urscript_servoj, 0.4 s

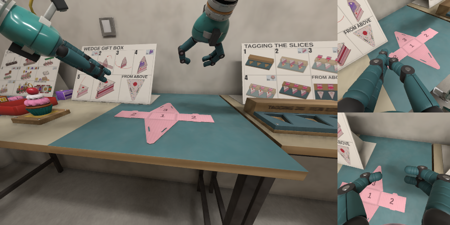R joints 118 76 -89 124 -127 72 1, 584 -201 171, 73 -6 -68, -9 -100 -1, 43, tips 0 -32 131, 12 29 130, -12 29 130. L joints 74 74 -46 129 -120 46 -73, 521 83 142, 55 -61 -58, -82 -54 -21, 0, tips 0 -17 141, 12 -21 158, -12 -21 158. Torso joints 411. Base. Head -12 22. Camera 189 -20 158, 91 -19 -37, -21 -98 0
servoj([2.0666, 1.3263, -1.5542, 2.1719, -2.2244, 1.2627, 0.0152]) # right
rq_move(167) # right
set_thumb([0.000, -0.032, 0.131]) # right
set_index([0.012, 0.029, 0.130]) # right
set_middle([-0.012, 0.029, 0.130]) # right
servoj([1.2922, 1.2939, -0.8051, 2.2475, -2.0858, 0.7961, -1.2654]) # left
rq_move(255) # left
set_thumb([0.000, -0.017, 0.141]) # left
set_index([0.012, -0.021, 0.158]) # left
set_middle([-0.012, -0.021, 0.158]) # left
set_torso([0.411])
set_base([0.000, 0.000, 0.0000])
set_head([-0.2091, 0.3826])

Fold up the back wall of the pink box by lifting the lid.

servoj([2.0657, 1.3303, -1.5540, 2.1746, -2.2256, 1.2598, 0.0151]) # right
rq_move(169) # right
set_thumb([0.000, -0.030, 0.129]) # right
set_index([0.012, 0.029, 0.131]) # right
set_middle([-0.012, 0.029, 0.131]) # right
servoj([1.2947, 1.2912, -0.8057, 2.2482, -2.0876, 0.8007, -1.2630]) # left
set_thumb([0.000, -0.035, 0.124]) # left
set_index([0.012, -0.014, 0.157]) # left
set_middle([-0.012, -0.014, 0.157]) # left
set_base([-0.002, -0.002, 0.0107])
set_head([-0.2079, 0.3824])
